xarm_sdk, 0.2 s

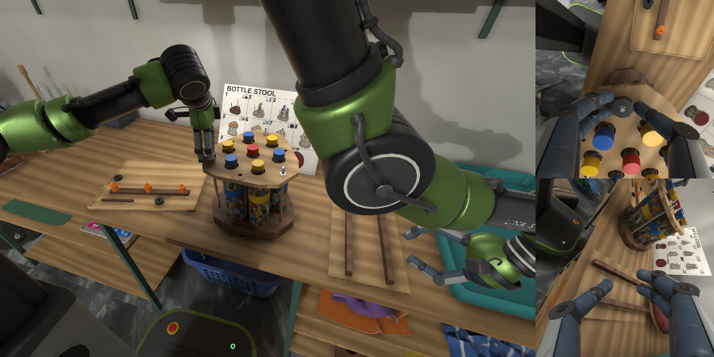R 231 -566 178, 41 74 -54, 63 19 75, 32, tips 0 -25 145, 12 24 147, -12 24 147. L 363 -63 237, -1 -1 -100, 97 26 -1, 26, tips 0 20 143, 12 -23 146, -12 -23 146. Base. Camera -124 -343 604, 74 18 -64, 24 -97 0
right.set_servo_cartesian([231.4, -566.0, 177.6, 125.6, -23.0, 135.4])
right.set_gripper_position(214)
right.move_thumb(0.0, -24.9, 145.4)
right.move_index(11.5, 24.3, 146.8)
right.move_middle(-11.5, 23.7, 147.0)
left.set_servo_cartesian([363.4, -63.1, 237.3, -179.4, 0.2, 104.9])
left.set_gripper_position(174)
left.move_thumb(0.0, 20.3, 143.5)
left.move_index(11.5, -22.7, 146.2)
left.move_middle(-11.5, -22.5, 145.7)
base.move(0.0, 0.0, 0.0)

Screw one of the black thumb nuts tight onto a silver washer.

right.set_servo_cartesian([231.3, -565.7, 177.7, 125.5, -22.9, 135.4])
right.set_gripper_position(212)
right.move_thumb(0.0, -24.5, 145.6)
right.move_index(11.5, 24.5, 146.7)
right.move_middle(-11.5, 23.6, 147.0)
left.set_servo_cartesian([363.4, -63.3, 237.9, -179.7, 0.2, 135.7])
left.set_gripper_position(167)
left.move_thumb(0.0, 21.3, 144.0)
left.move_index(11.5, -21.3, 146.7)
left.move_middle(-11.5, -22.0, 145.6)
base.move(0.0, 0.1, 0.0)
